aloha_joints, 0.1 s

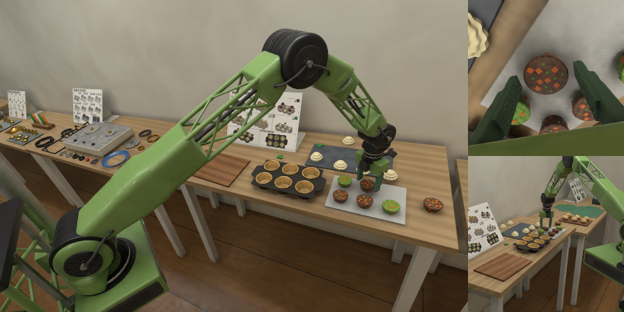R joints 8 62 81 0 37 -2, 997 -124 39, 0 0 -100, -9 -100 0, 72. Torso joints 816. Base. Camera 264 -588 822, 32 75 -58, 85 -50 -18
[0.132, 1.079, 1.414, 0.002, 0.648, -0.043, 0.69, 0.816, 0.000, 0.000, 0.000]

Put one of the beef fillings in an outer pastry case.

[0.132, 1.083, 1.413, 0.002, 0.645, -0.042, 0.69, 0.816, 0.000, 0.000, 0.000]
